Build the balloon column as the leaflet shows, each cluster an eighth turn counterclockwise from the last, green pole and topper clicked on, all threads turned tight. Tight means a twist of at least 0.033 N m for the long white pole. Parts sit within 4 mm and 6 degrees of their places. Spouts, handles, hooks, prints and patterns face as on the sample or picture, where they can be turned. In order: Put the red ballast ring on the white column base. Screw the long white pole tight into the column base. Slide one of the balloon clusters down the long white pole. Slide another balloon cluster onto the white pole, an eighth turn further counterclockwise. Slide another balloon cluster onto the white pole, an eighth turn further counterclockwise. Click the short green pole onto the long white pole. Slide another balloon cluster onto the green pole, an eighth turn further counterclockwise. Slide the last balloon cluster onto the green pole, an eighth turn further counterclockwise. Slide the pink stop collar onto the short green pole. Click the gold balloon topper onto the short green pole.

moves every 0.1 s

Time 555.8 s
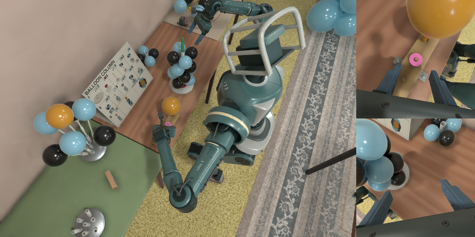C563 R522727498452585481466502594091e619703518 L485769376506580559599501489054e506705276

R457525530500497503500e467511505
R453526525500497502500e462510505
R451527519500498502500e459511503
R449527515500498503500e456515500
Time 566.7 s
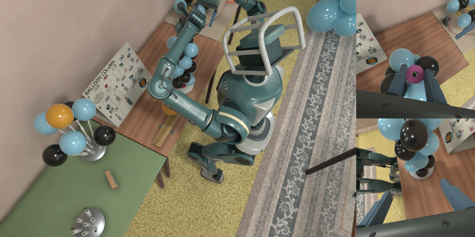C563 R532702498472579446412500547091e609700520 L505686460477580556593500537033e483668368

L500500500
hold
L500501500
L500505500
L500508500
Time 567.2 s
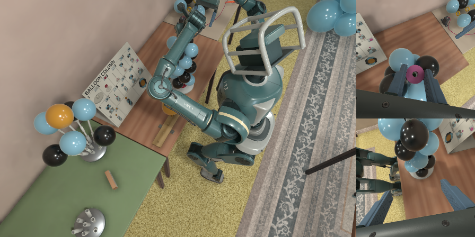C563 R532702498472579446412500547091e609700520 L505687460477580556593500537033e483668368

L500509500
L500509500
L500510500
L500512500
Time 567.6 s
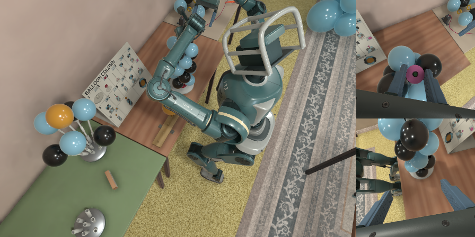C563 R532702498472579446412500547091e609700520 L505691460477580556593500537033e482670368

L500513500
L500512499
L500507499
L500503500
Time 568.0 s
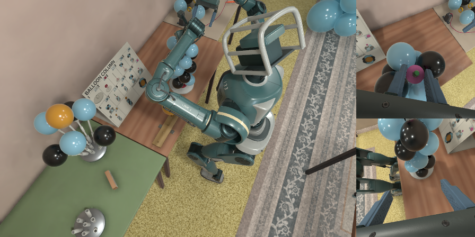C563 R532702498472579446412500547091e609700520 L505695460477580556593500537033e481672368

hold
hold
L500501500500500500516
hold
hold
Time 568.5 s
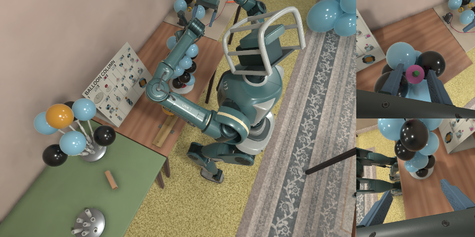C563 R532702498472579446412500547091e609700520 L505695460477579556593500537048e481672368

L500498499
L502491494
L503484487500501501500
L497487473
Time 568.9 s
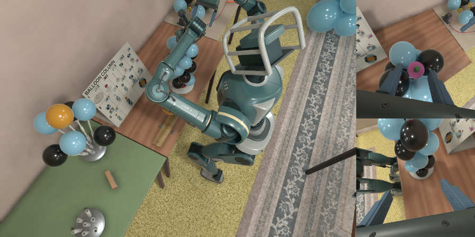C563 R532702498472579446412500547091e609700520 L506692458477579556593501537049e481671366

L488497462501502500500
L480508456504505499500
L477514455506507500500
L476518455507508500500
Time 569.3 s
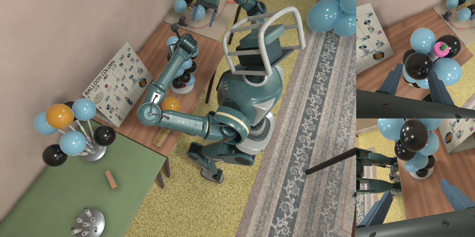C563 R532702498472579446412500547091e609700520 L498694438481575563596499530049e474678346

L477519456507508500497e494536431
L477521456507508500500e503536429
L477523457507508500500e512535429
L477524458507509500500
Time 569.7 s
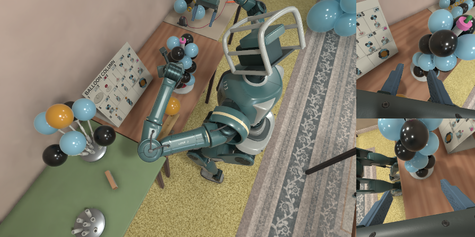C563 R532702498472579446412500547091e609700520 L488704420489568573598496518046e475693317

L477525458508509500500
L478527458508508500500
L479528459507508501500
L480530460507508501500
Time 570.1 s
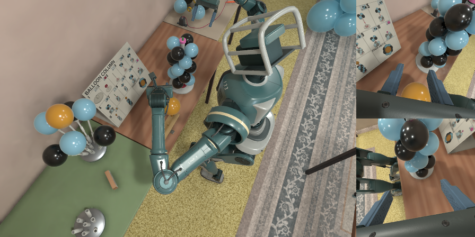C563 R532702498472579446412500547091e609700520 L480714405498561580600496506046e489704291

L481532461507508501500
L483535462507508500500
L485537464507509501500
L489541468508509501500
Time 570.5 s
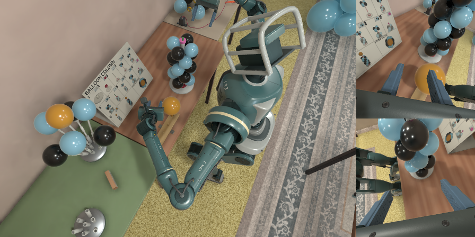C563 R532702498472579446412500547091e609700520 L472730387508551586600496493046e505703277

L494545473508509501500
L501549481507509501500
L509550489507509501500
L518550500508509501500
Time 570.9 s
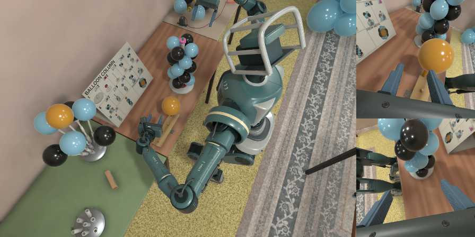C563 R532702498472579446412500547091e609700520 L473750380519541589598498480046e507704275

L524548510508508501500
L528544517506506500500
L528539520503505500500e488523512
L524530518e490518511
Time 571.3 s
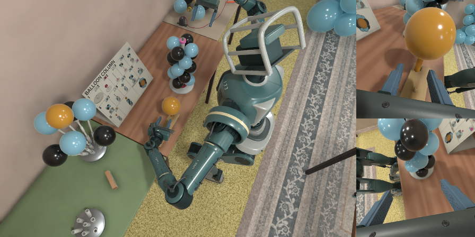C563 R532702498472579446412500547091e609700520 L484768387527535590596500472046e502713279

L516520514e493512508
L509510507
hold
hold
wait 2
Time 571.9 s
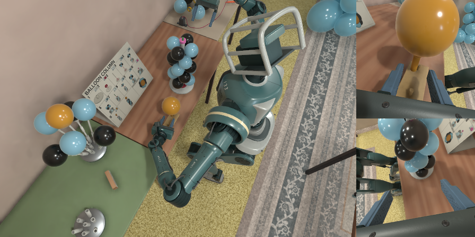C563 R532702498472579446412500547091e609700520 L487772390526535590596500472046e501716282

L502502508
L505504516
L507505523501500500500
L507505526
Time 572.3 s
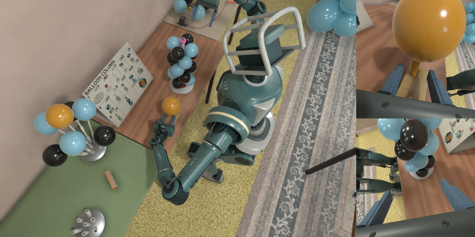C563 R532702498472579446412500547091e609700520 L489773396526534590596500472046e499720284

L506505523
L505503518500500500460
L503502510500500500460
L502501504500500500460
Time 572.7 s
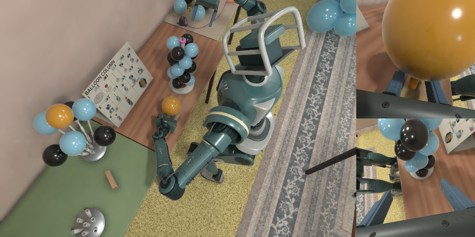C563 R532702498472579446412500547091e609700520 L491775403526534590596500472031e495724289

hold
hold
L500500500
hold
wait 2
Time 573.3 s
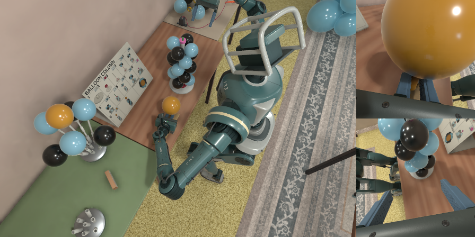C563 R532702498472579446412500547091e609700520 L491775403527534590596500472016e495724289

L500492500
L500482500
L499469501
L499459502
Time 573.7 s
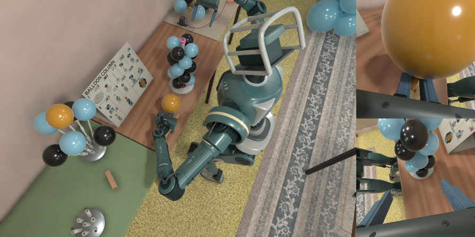C563 R532702498472579446412500547091e609700520 L491770403527534590596500472016e495721288

L499451504
L498446507
L497444510500498500500
L496445513500497500500e494480502
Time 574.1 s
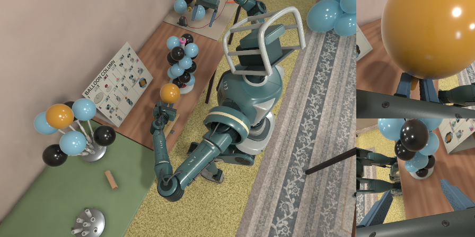C563 R532702498472579446412500547091e609700520 L491749406526534590596501472016e495712286

L495446517501495500500e491480506
L494446520501495500500
L494448523501495499500
L495449525501495499500
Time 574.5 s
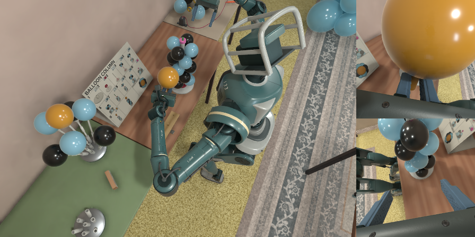C563 R532702498472579446412500547091e609700520 L489726413520534592598501478016e490704290

L495451529501494499500
L496452532501494500500
L498455535501494500500e482465533
L500457537501494499500e486458534
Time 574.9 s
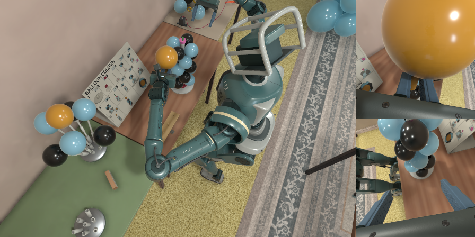C563 R532702498472579446412500547091e609700520 L487706425513532594599501486016e482692301

L503460539500494499500e489457538
L507463541500495500500e493457541
L514468543501495500500
L521472543501494499500
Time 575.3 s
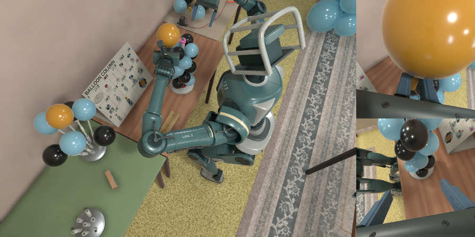C563 R532702498472579446412500547091e609700520 L490688444505532595600501494016e479674318

L528477541501494499500
L532482537501495499500
L528488528501496499500
L521493518501497499500
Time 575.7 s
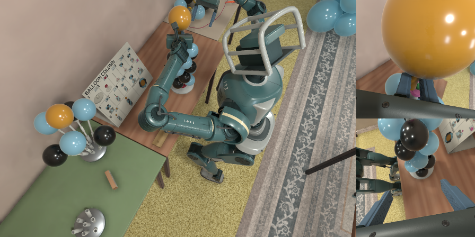C563 R532702498472579446412500547091e609700520 L503680460499531595600500501016e480664337

L511497509501498500500
hold
hold
hold
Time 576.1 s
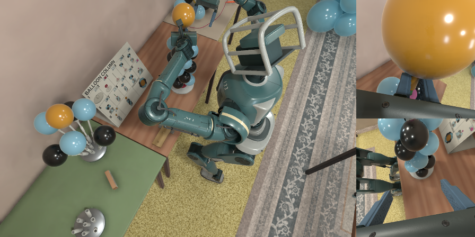C563 R532702498472579446412500547091e609700520 L505679462497530595600500503016e480664340

hold
L500505500
L500509499e499503500
L500511499
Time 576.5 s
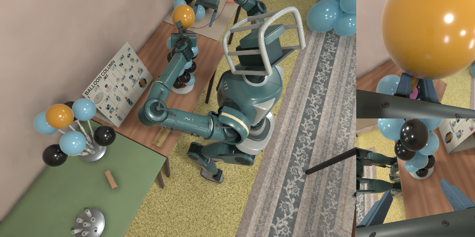C563 R532702498472579446412500547091e609700520 L505681462497530595600500503016e479665340

L500510500
L500509500
L500508500
L500506500
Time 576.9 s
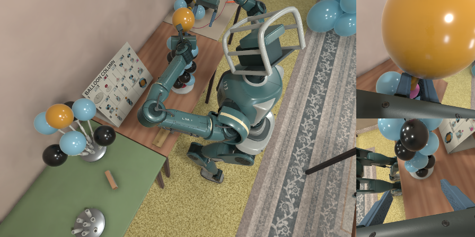C563 R532702498472579446412500547091e609700520 L505685462497530595600500503016e478667341

L500506500499500500500
L500509500498500500500
L499515501497500500500
L499520502495500500500
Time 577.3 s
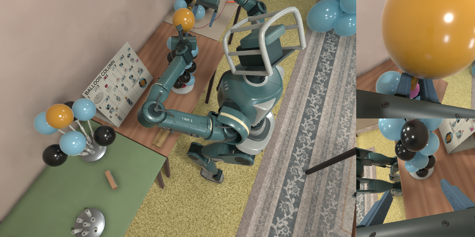C563 R533702498472579446412500547091e609700520 L506686462497530595600501503016e478668341

L499525502494500499500
L499526502e499502505
Le500501505
hold
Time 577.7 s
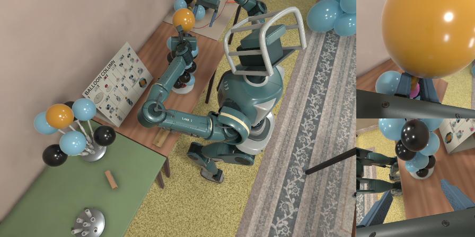C563 R533702498472579446412500547091e609700520 L506686462497529596600501503016e477669341

hold
L499518501495500499500
L499512501496500499500
L499505501497500499500
L499500500498500499500
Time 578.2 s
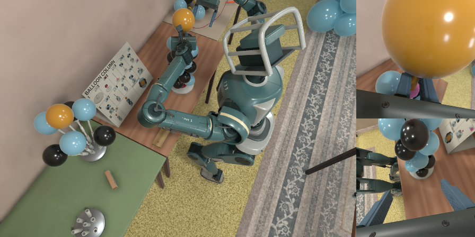C563 R532702498472579446412500547091e609701520 L505686462497530595600500503015e478669341

L500499499499500500500
hold
hold
hold
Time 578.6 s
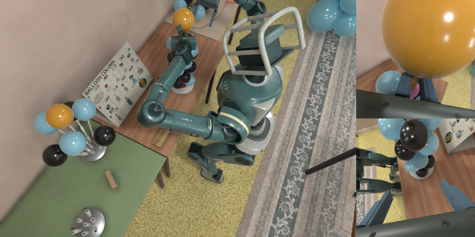C563 R532702498472579446412500547091e609700520 L505686462497530595600500503015e478669341

L500499499499500500530
hold
hold
L500501500
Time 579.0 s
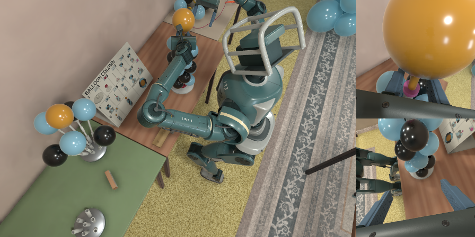C563 R532702498472579446412500547091e609700520 L505685462497530595600500503042e478668341

hold
hold
L500500499
L500500492
L500500483e501499483
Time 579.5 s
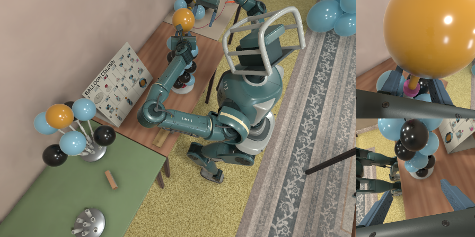C563 R532702498472579446412500547091e609700520 L505685461497531595600500503045e478668340

L498500471e502499469
L494500461e505501458
L490501456e508505450
L489500455e513506447
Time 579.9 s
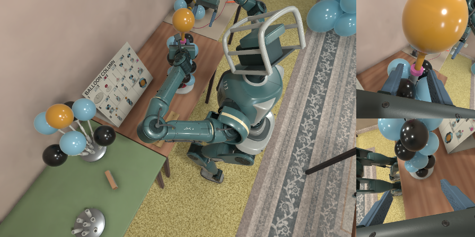C563 R532702498472579446412500547091e609700520 L503685446497530595600500503045e480668323

L489501456e516507448
L489500459e517510451
L491500469e514510464
L494501480e510508477
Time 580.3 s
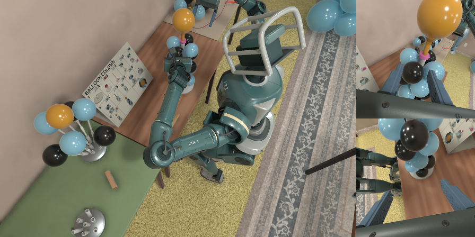C563 R532702498472579446412500547091e609700520 L499685430497530595600500503045e486672304

L497500491
L499501497
hold
L500501500
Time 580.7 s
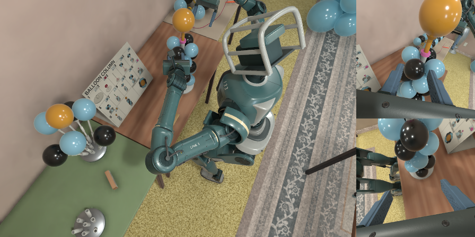C563 R532702498472579446412500547091e609700520 L498686427498530595600500503045e487674301

L500500500
hold
hold
hold
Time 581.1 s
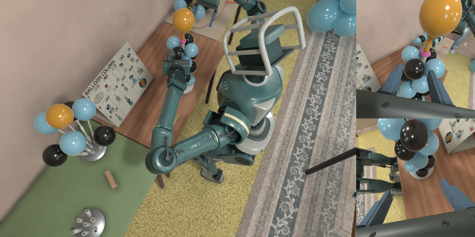C563 R532702498472579446412500547091e609700520 L498686427497531595600500503045e487674301

hold
hold
hold
hold
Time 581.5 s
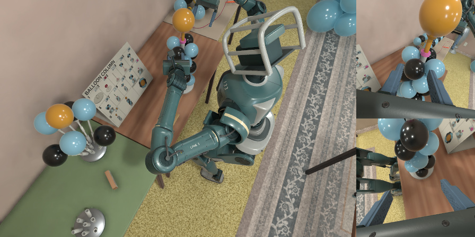C563 R532702498472579446412500547091e609700520 L498686427497531595600500503045e487674301

done
